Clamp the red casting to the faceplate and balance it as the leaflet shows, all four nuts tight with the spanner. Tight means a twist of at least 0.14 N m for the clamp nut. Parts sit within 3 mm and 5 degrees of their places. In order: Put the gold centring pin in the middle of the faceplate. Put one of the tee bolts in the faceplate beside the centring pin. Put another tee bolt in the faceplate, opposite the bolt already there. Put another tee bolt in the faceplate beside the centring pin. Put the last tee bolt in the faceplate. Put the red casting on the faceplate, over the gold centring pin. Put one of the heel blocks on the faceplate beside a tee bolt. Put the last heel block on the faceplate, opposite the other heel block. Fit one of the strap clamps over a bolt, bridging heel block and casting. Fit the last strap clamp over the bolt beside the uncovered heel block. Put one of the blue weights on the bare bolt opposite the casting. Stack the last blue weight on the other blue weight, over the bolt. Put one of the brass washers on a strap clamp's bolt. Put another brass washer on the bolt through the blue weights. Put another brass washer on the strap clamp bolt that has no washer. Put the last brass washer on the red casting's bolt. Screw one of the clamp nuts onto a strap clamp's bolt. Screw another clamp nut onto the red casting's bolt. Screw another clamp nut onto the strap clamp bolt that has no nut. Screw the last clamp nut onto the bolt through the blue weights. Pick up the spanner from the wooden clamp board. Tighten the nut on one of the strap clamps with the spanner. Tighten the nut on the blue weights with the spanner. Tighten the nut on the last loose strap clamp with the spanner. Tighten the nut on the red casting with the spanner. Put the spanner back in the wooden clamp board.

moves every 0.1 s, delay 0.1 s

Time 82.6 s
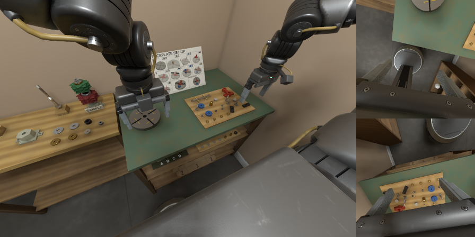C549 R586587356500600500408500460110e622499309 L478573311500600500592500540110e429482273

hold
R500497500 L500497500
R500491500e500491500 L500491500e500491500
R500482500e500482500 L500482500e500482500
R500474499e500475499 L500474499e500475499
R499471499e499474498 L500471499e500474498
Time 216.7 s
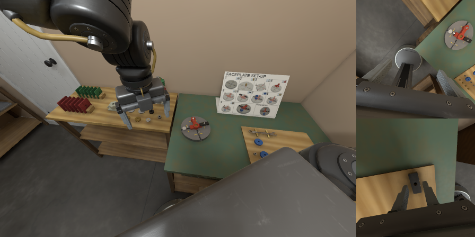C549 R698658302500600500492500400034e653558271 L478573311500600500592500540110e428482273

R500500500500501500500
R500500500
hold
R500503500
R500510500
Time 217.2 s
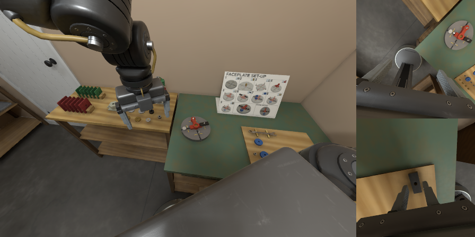C549 R698658302500600500491500400034e653558271 L478573311500600500592500540110e428482273

R500514500
R500513500
R500509500
hold
R499501500
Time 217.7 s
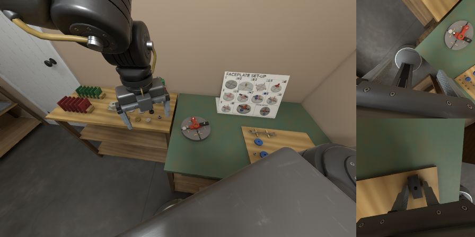C549 R698664302500600500491500400034e652561273 L478573311500600500592500540110e428482273

hold
R500500500500500499465
hold
hold
hold
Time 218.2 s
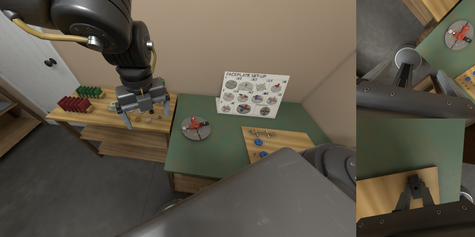C549 R698664302500600500491500400024e652561273 L478573311500600500592500540110e428482273

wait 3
R500497500
R499493500500501500500
R498484500
R496475501500500501500
R491469502
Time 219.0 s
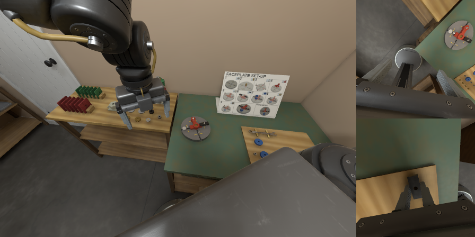C549 R697662302500600500490500401023e652559271 L478573311500600500592500540110e428482273

R485468504500499500500
R474470509500498500500
R464476513e501488479
R453486517500498500500e500495482
R447494519500497501500e501502488
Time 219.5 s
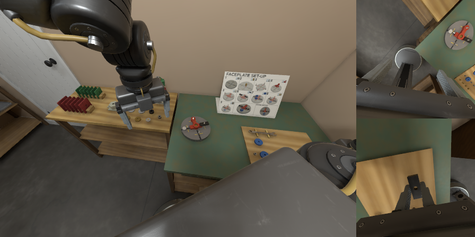C549 R686646306500600500492500400023e654550263 L478573311500600500592500540110e429482273

R443498520500497501500
R444499520500497501500
R442500521500497500500
R443500521500497501500
R443500520500497501500e499498521
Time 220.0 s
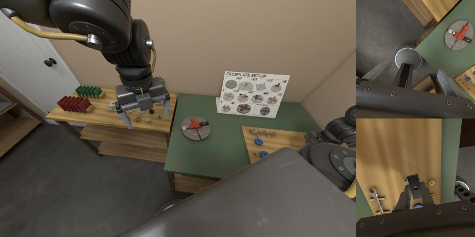C549 R658645316501600500497500400023e654550261 L478573311500600500592500540110e428482273

R443500520500497501500e498496527
R442500520500497500500e497498532
R443500520500497500500e496504535
R444499520500497501500
R443499520500497501500
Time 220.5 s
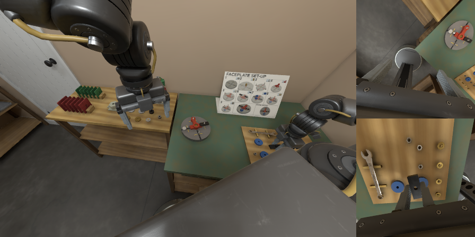C549 R630646326501600500503500400023e653550275 L478573311500600500592500540110e429482273

R443499520500497500500
R443500520500497500500
R444499520500497500500
R443499520500497501500
R443499520500497501500
